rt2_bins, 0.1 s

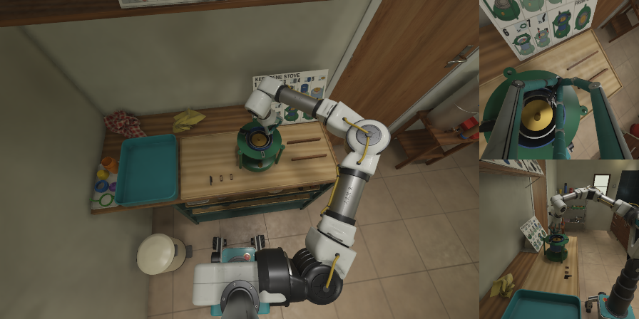R 658 -194 222, 29 -36 -89, -80 -61 -1, 1, tips 0 -9 199, 4 4 199, -4 4 198. Base. Camera 80 -8 1044, 44 -1 -90, -3 -100 0

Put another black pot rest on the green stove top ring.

0 128 128 127 128 128 128 236 128 128 128 128 128 128 128 128 128 128 128 128
